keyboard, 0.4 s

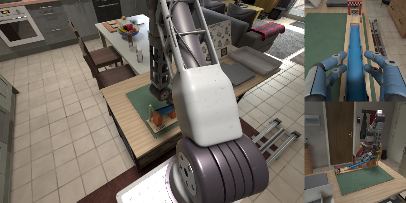R 192 618 539, 62 69 36, 53 -3 -85, 40, tips 18 -27 147, 18 29 147, -18 28 146, -18 -29 147. Base. Head -31 49. Camera 744, 0 76 65, 100 0 0

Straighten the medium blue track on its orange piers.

> f3 x36 thumb 0 15 -5 index 0 -22 -7 middle 0 -20 -7 ring 0 21 -7
